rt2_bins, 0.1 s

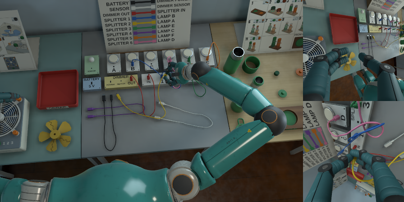R 549 -242 147, 40 42 -81, -88 -9 -47, 0, tips 0 -9 144, 12 1 143, -12 12 147. L 438 361 278, 32 -47 -82, -17 -88 44, 22, tips 0 20 145, 12 -19 147, -12 -19 146. Base. Camera -19 -120 1270, 37 -3 -93, -8 -100 0

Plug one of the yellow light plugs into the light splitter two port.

0 135 122 124 139 145 113 255 128 128 128 128 128 128 128 128 128 128 128 128 128 128 128 212 128 128 128 128 128 128 128 128 128 128 128 128
